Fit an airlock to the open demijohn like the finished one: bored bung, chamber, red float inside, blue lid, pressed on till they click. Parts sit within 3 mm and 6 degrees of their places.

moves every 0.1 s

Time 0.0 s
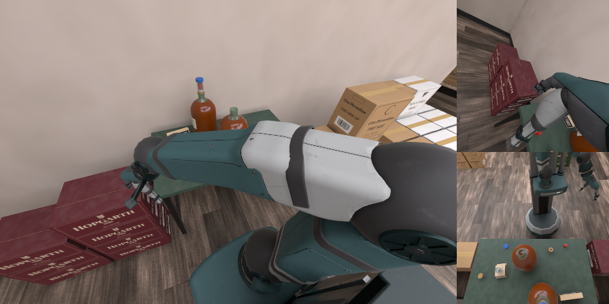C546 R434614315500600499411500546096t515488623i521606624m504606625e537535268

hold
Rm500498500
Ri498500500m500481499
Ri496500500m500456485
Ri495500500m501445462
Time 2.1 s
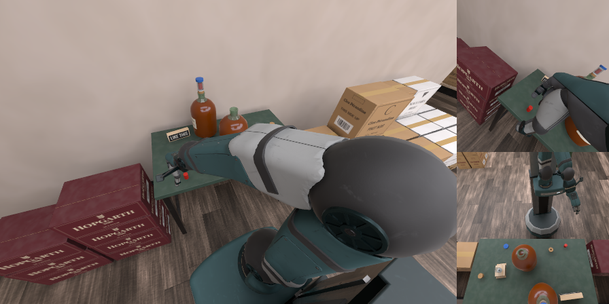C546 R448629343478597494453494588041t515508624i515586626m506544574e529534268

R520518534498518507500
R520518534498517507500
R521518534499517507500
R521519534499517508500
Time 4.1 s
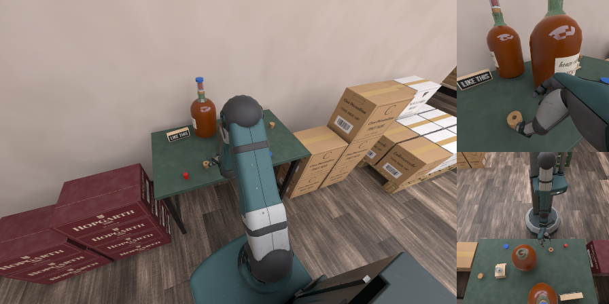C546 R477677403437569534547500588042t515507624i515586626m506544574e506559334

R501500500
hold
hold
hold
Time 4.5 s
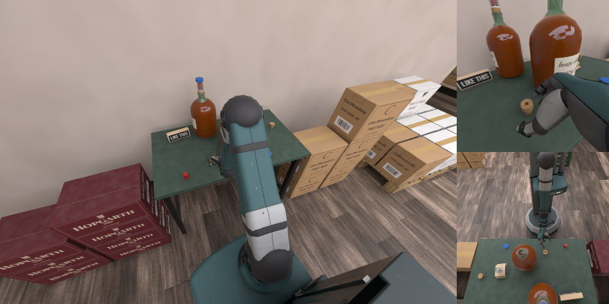C546 R477677403437570534547500588042t515507624i515586626m506544574e506559334

R503506508500501500500t500504500
R507513518500502500500i500497499
R507519525500503500500
R506521526i500497500
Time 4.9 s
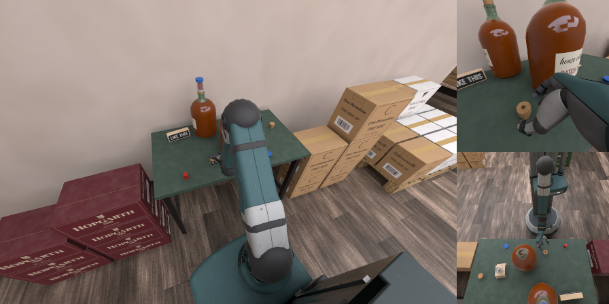C546 R479683411438570536550500587037t515511624i515583625m506544574e506564339

R500521521t500509500i500493500m500500499
R494519515t500500501i500498500m500499500
R491515510500499500500t500499500i500501500m500500501
R492511507500499500500i500503500m500500501
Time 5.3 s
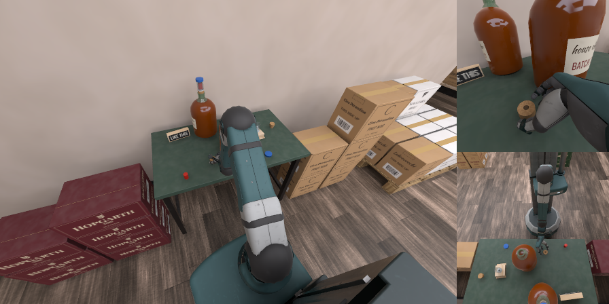C546 R476691417437570535549500587034t515512624i515581625m506543574e504572345

hold
hold
R500500500
R500500500
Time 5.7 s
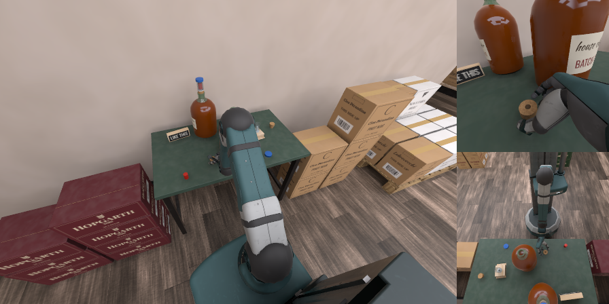C546 R475692418437569535549500587036t515512624i515582625m506544575e504574346

Rt500506500i500495500
hold
Ri500495500
Rt500504500i500495500
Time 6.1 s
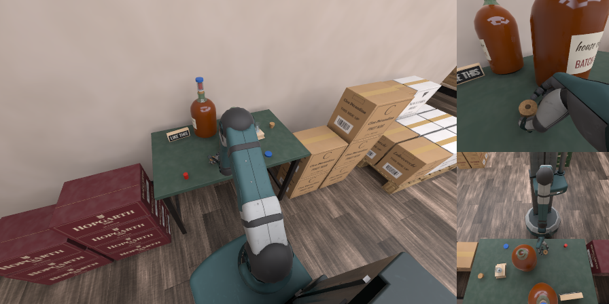C546 R476691418437569535549500587028t515517624i515577625m506544575e504574345

Rt500503500i500495500
Rt500503500i500495500
Rt500503500i500495500
Rt500504500i500496500
Rt500504500i500495500
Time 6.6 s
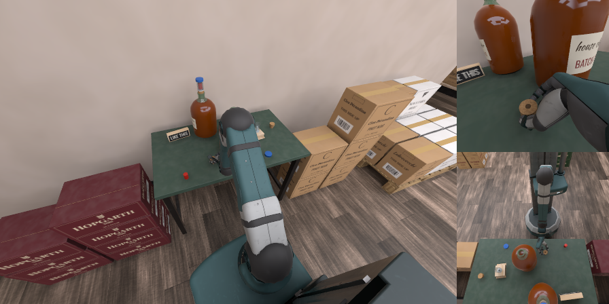C546 R476691418437569535549500587021t515521624i515571625m506544575e504574346

Rt500502500i500498500
Rt500507499i501492498m500500498
Rt501513497i502487496m500500497
Rt501515497i502485496m500500497
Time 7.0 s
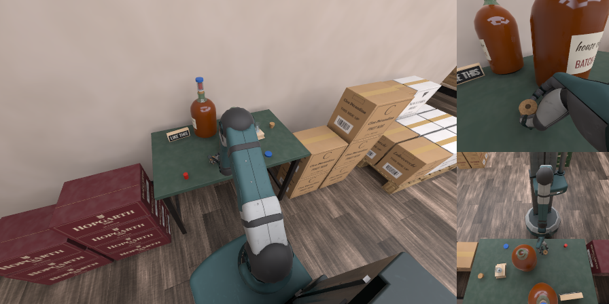C546 R476691418437569535549500587019t515522624i516569625m506544572e504574346

Rt501516496i501485496m500500497
Rm500500497
Rm500500497
Rm500500497
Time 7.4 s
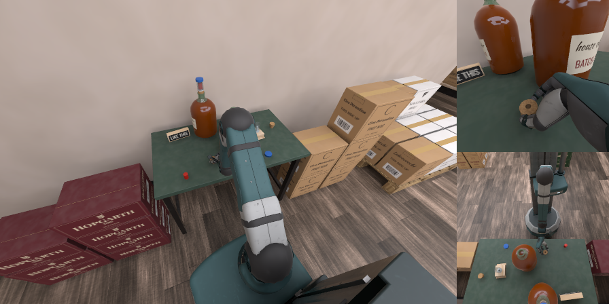C546 R476691418437569535549500587018t515523624i515569625m506544569e504574346

R500498500
R500489500t501515497m500500497
R500478500
R500465499m500500497
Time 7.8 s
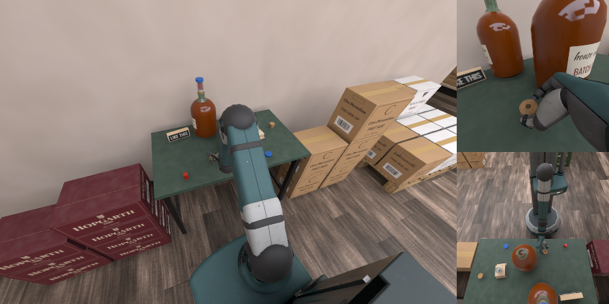C546 R476685418437569535549500587019t515522624i515569625m506544566e504570343

R500456499
R501450499
R503449499m500501498
R505449501500501500500
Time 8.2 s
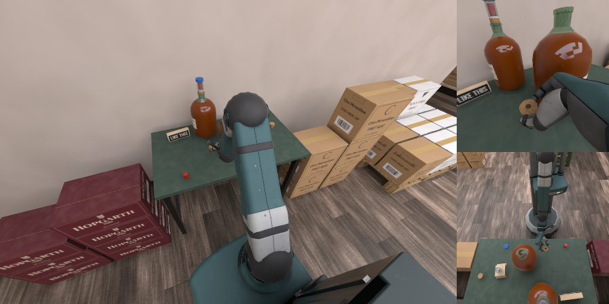C546 R477664417437569535549500587019t515522624i515569625m506544563e508556331

R507449504
R510450508500502500500
R512451511500503500500
R515452514500503500500
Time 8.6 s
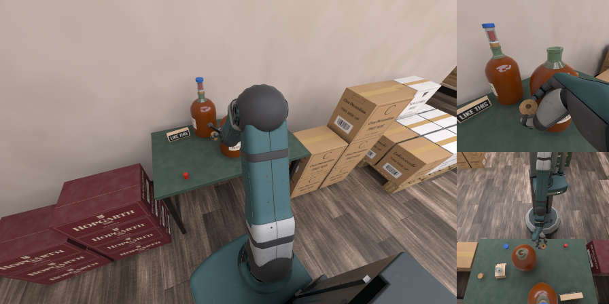C546 R480645420438569537552500585019t515522624i515569625m506545563e513545318

R517453516500504500500
R519456518500504500500
R521458520500504500500
R523459522500505500500
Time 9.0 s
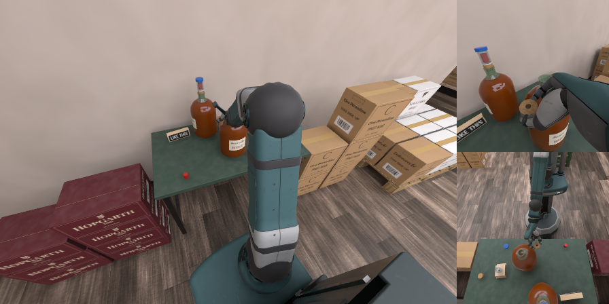C546 R489624429441569541558500582019t515522624i515569625m506545563e516541310

R525460524500505500500
R526462525500505500500
R527466526500505500500
R527477526500505500500
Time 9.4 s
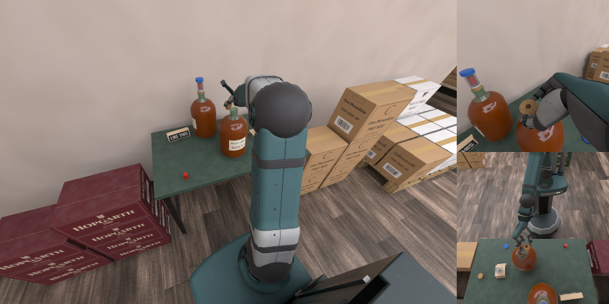C546 R500608440444570545564500577019t515522624i515569625m506545562e519541310

R526490524501505500500
R518506516
R509516508
R503514502
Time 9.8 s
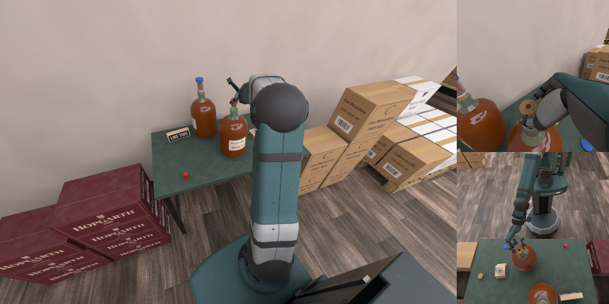C546 R506611446446569548566500575019t515522624i515569625m506545562e520544316

Rt500515497
R501500499500500500500
hold
hold
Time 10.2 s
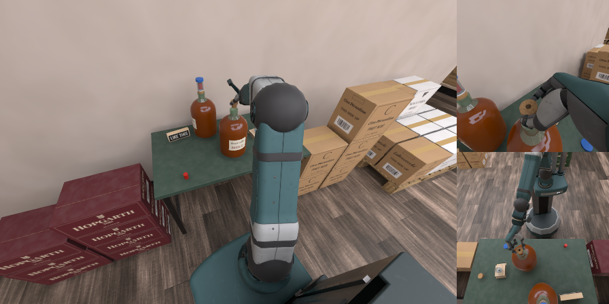C546 R506612446446569548566500575019t514522624i515569625m506545562e520544316

R500502500
R500505500
R499506500
R499506500
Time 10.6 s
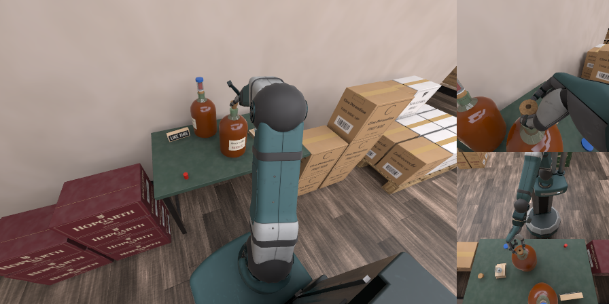C546 R506613446446569548566500575019t514522624i515569625m506545562e520544317

R500506500
R500506500
R500506500
R500505500
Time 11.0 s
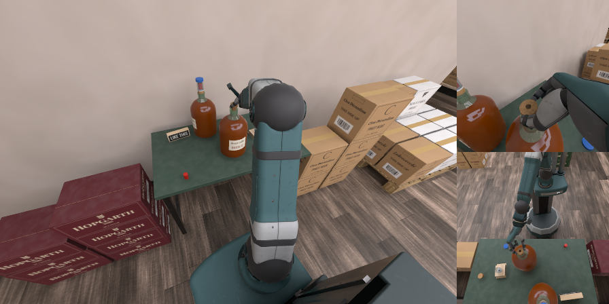C546 R506616446446569548566500575019t514522624i515569625m506545562e520545318

R500505500
R500506500
R500505500
hold
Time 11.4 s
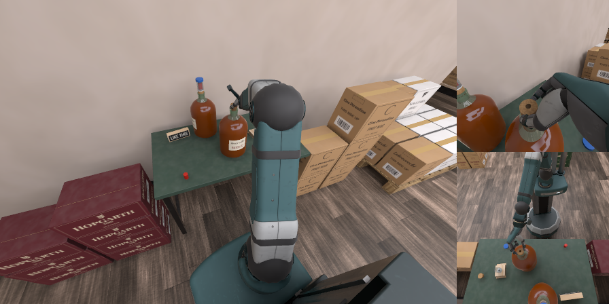C546 R506617446446569548566500575019t515522624i515569625m506545562e520545318

hold
R500500500500500500500
hold
hold
hold
R500500500
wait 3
Rt500511498i502489498
R500503500t500503500i501497500
R500505500t500499500i500501500
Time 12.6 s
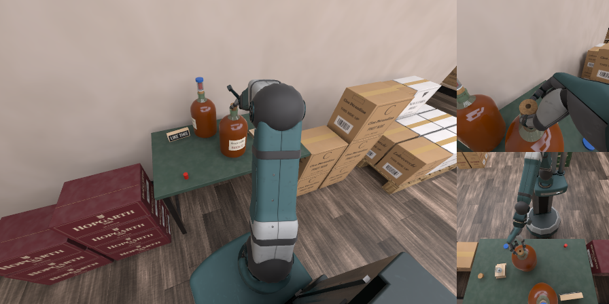C546 R506617446446569548566499575020t515522624i515569625m506545562e520545318

R500504501499500500500t500497500i500503500
Rt499495500i499504500
R500500500t500496500
Rt500498500i500503500m500500501
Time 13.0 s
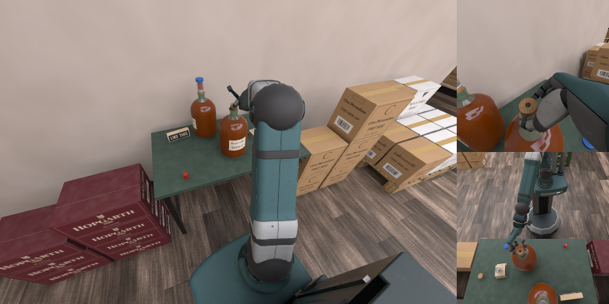C546 R506618446446569548566500575027t515517624i514573625m506545563e520545319

Ri500502500m500499505
Ri500502500m500499506
Rm500500506
Rm500500506
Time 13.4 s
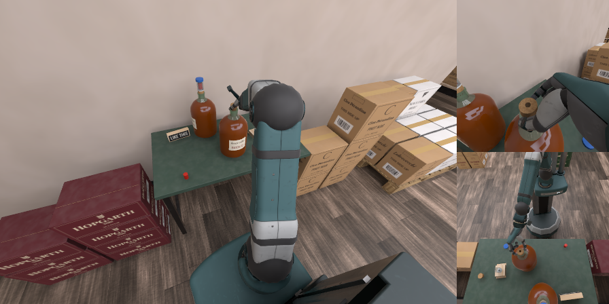C546 R506618446446569548566500575027t515517624i515575625m506544569e520545319

R500499500m500500505
R500496500m500500504
R500489500
R501485499
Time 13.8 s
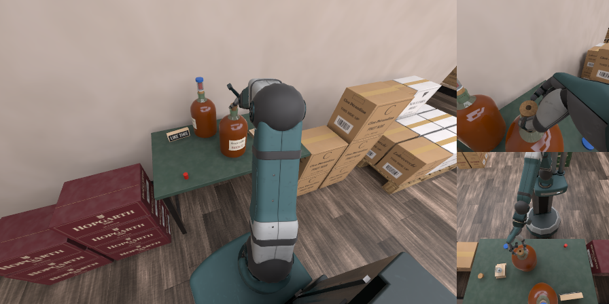C546 R506615446446569548566500575028t515517624i515576625m506544574e520545318

R501488498
hold
R500499500
R500500500
hold
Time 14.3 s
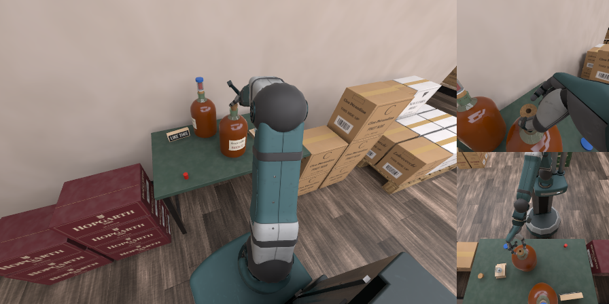C546 R507613446446569548566500575028t515517624i515576625m506544574e520544316

hold
Rt500507500i500493500
Rt500512500i500488500
Rt500512500i501488500
Rt501501500i501498500
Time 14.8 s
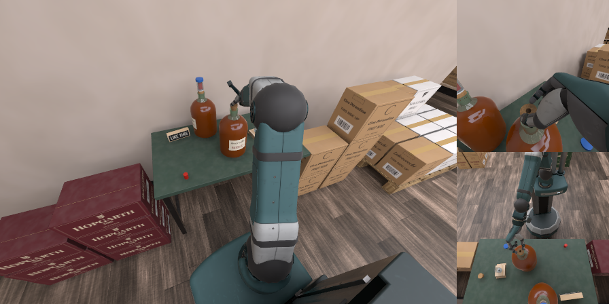C546 R507613445446569548566500575013t515527624i515566626m507544574e520544316

Rt501512497i502487496m500500499
Rt500504500i500497500m500500501
Rt500503500
Rt500503499i500498499m499500500
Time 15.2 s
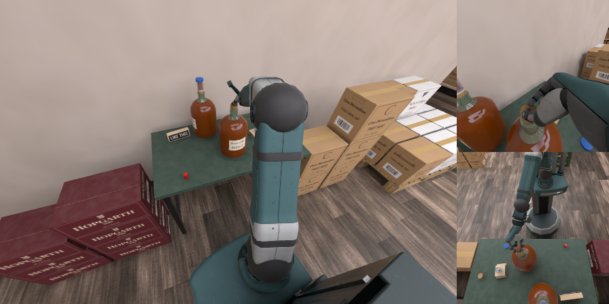C546 R507613445446569548566500575004t515533624i516561625m507544574e520544316

R500501500t502522492i504478491m500500497
R500506500t502524491i504476490
R500510500t501513495i502488495m500500497
R500514499t499490503i498511504m500500502
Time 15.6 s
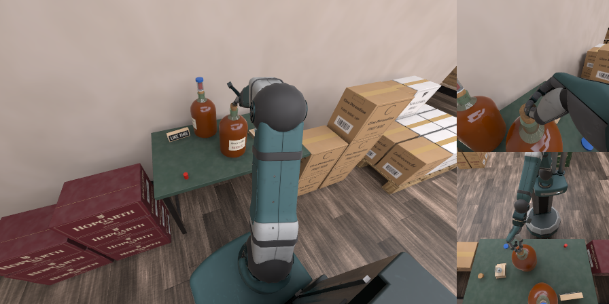C546 R507615446446569548566500575000t517542621i519551622m506544571e520544317

R500517500
R500516500
R500518500t498489504i497513504
R500517500t498487504i497515504
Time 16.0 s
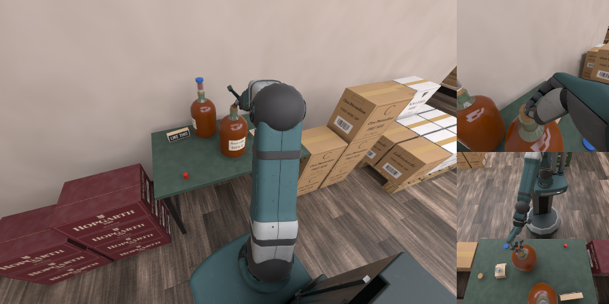C546 R507617446446568549567499575000t518542621i518552623m506544574e520545319

Rt496483504i496517504
R501508499t496480504i496518504
R501502499t496477505i495520505
R501497499t496475505i494522505
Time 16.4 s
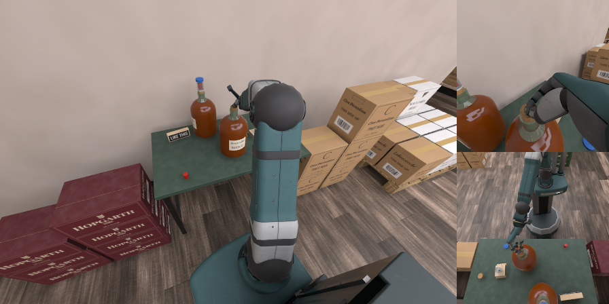C546 R506617446446569548566499575000t516542621i517554623m506544574e520545318

R501494499t496473505i494523505
R501497501t497490501i495515501
Rt501507499i500498499
Rt502512498i502490498
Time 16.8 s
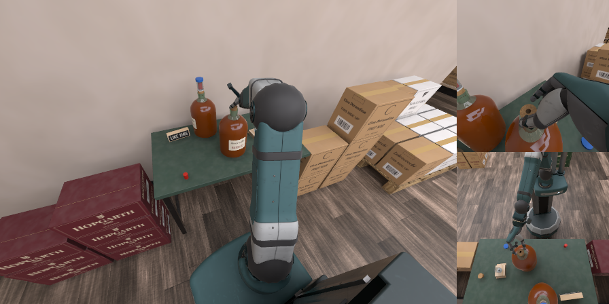C546 R507615445446569548566500575024t513520626i513575628m506544574e520544317

Rt502511498i502489498
R501497499t501498499i501501499
R504485497t500483500i500516500
R510475495500502500500t500478500i500522500
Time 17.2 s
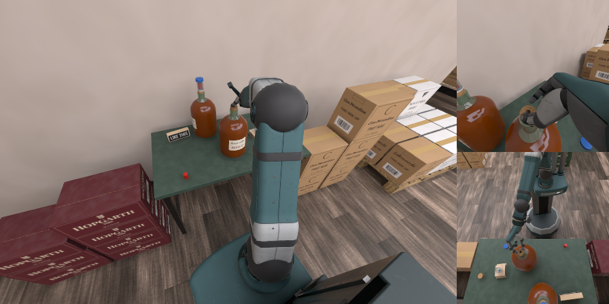C546 R507613445446569548567500575019t515523625i515572626m506544574e521544315

R522479496501504501500
R532493500502506501500i500507499
R535514507502507502500
R535531511502507502500
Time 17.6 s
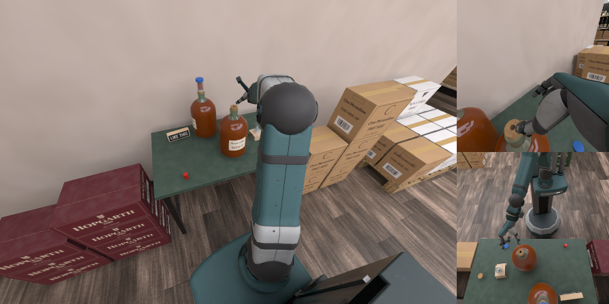C546 R519610445449567554572500569043t515507624i515587626m506544574e523543314

R535539513502507502500
R534540514502507502500i500499500
R534541514502506502500
R532542514503506501500t500501500
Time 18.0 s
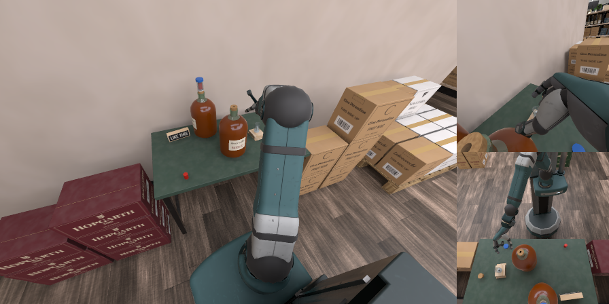C546 R533626452453565560579500562043t515507624i515586625m506544574e528550325

R531542514503506501500t500501500
R530543514502506502500
R529543515502505502500
R529543515503505501500
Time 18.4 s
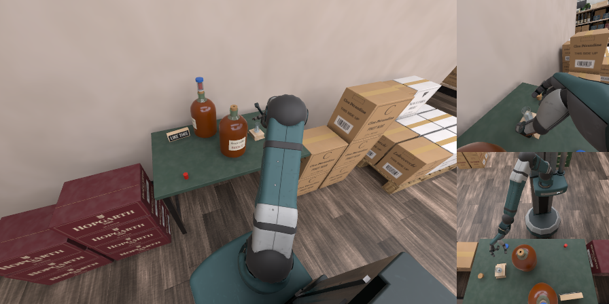C546 R545645458456561566583500555043t515507624i515586625m506544574e533561337

R528543515503505501500
R526544515502504501500
R520543517502503501500
R513542518502502501500
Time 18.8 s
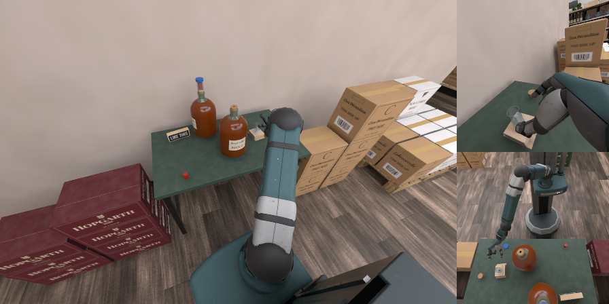C546 R555663465459559570586500551043t515507624i515586625m506544574e538577348

R505536517
R500527513501500500500
R499514507
hold
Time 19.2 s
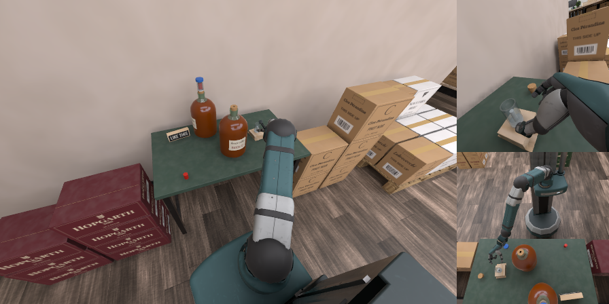C546 R556675471459558571586500550043t515507624i515586625m506544574e539589353

hold
hold
R494507509500499500500t500504500i500496500
R489513517500498500500t501511500i501489500m500500499
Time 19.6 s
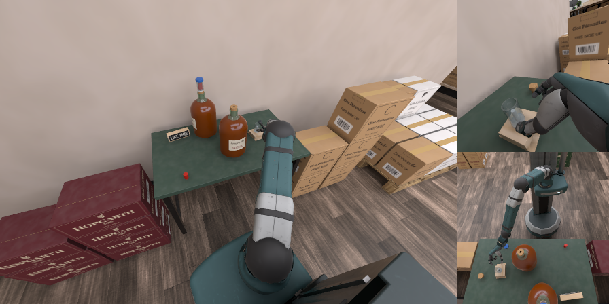C546 R554677474458557570586500551040t515509624i515584625m506544574e539591354

R487518521500498500500t500504500i500496500m500500501
R488516520500498500500t501513499i501487499m500500499
R490513515500498500500t499498500i499503500m500500501
R492510511
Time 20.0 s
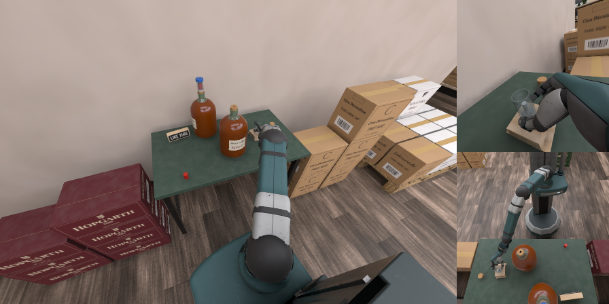C546 R549683481456558569584500554028t515517624i515577625m506544574e537602358

R496505506
Ri500503500
hold
hold
Rt500505500i500495500
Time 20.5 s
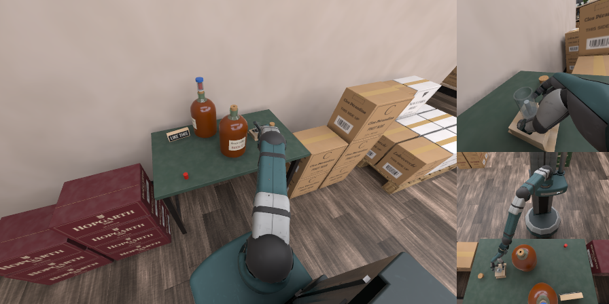C546 R549684482456557569584500554035t515513624i515582626m506544575e536605358

hold
Rt500505500i500495500
Rt500504500i500494500
Rt500504500i500494500
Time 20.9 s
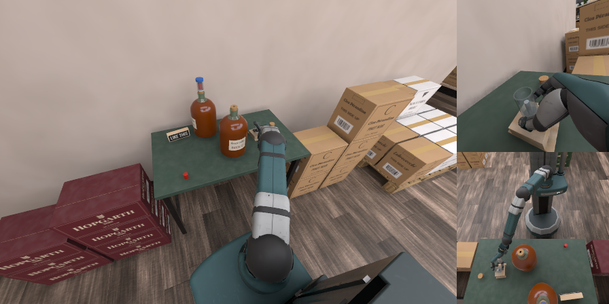C546 R549684482456557569584500554025t515518625i515575626m506544575e536605358

Rt500504500i500494500
Rt500504500i500494500
Rt500504500i500494500
Ri500496499
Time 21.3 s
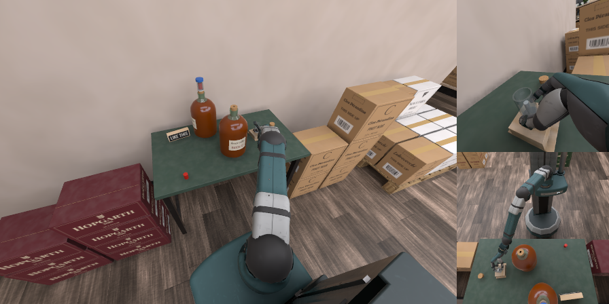C546 R549684482456557569584500554021t515521625i515570626m506544575e536605358

Rt501510498i501490497m500500497
Rt501517496i502484495
Rt502519495i503483495m500500497
Rt502520495i503482495m500500497
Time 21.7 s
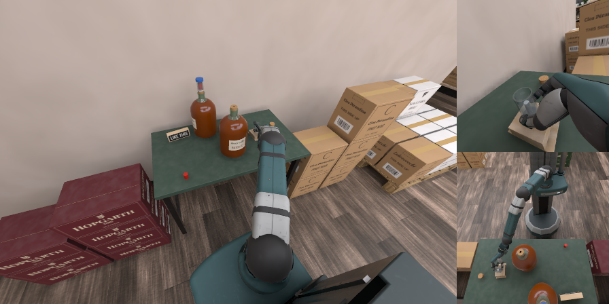C546 R549684482456557569584500554019t515522624i515569625m506544572e536605358

Rm500500497
Rt501519495m500500497
Rm500500497
hold
R500498500m500500497
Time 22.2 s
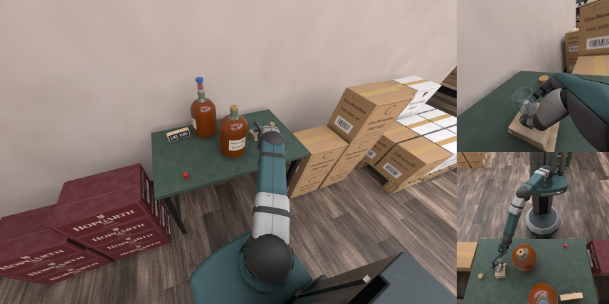C546 R549684482456557569584500554018t515523624i516569625m507544567e536605358

R500488500
R500476500m500500497
R498462499
R496453497500499500500
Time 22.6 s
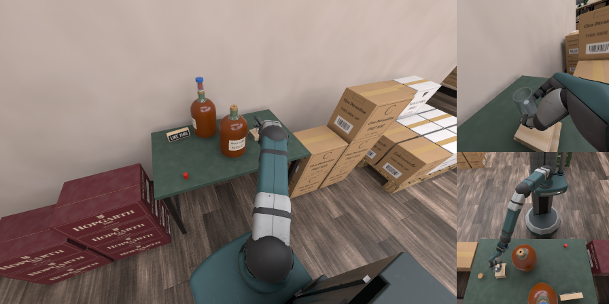C546 R548672482456557569584500554018t515523624i516569625m507544564e536598357

R491449493t502519495m500501499
R486450488500498500500
R481452484500498500500
R478453482500497500500
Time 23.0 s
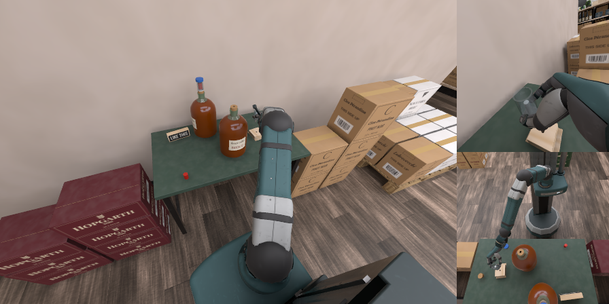C546 R542651476454557568583500556019t515523624i516569625m507545563e533579350

R475454481499497500500
R475455481499497500500
R475455481500497500500
R474455480500496500500
